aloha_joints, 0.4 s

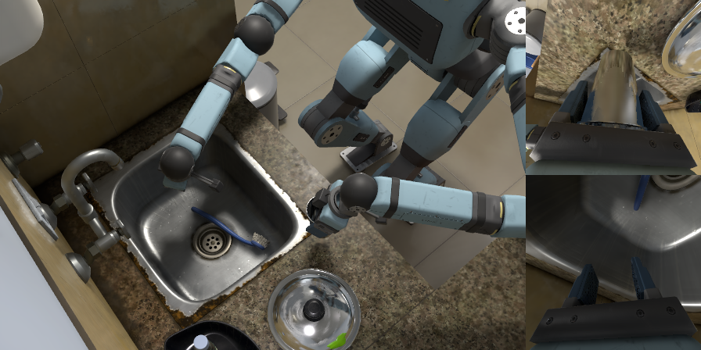R joints 73 -13 -47 23 23 -107 77, 781 -65 887, -11 -39 -92, 76 57 -33, 51. L joints 72 56 -70 105 87 -73 -13, 613 282 980, 21 -36 -91, 86 50 0, 71. Torso joints 249. Camera 1014 677 2151, -27 -42 -87, -79 61 -5
[1.252, 0.973, -1.225, 1.832, 1.518, -1.273, -0.232, 0.76, 1.272, -0.221, -0.819, 0.397, 0.410, -1.861, 1.340, 0.55, 0.249]

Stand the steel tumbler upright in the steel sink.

[1.306, 0.748, -1.250, 1.620, 1.369, -1.284, 0.022, 0.65, 1.271, -0.220, -0.819, 0.400, 0.410, -1.863, 1.340, 0.55, 0.248]
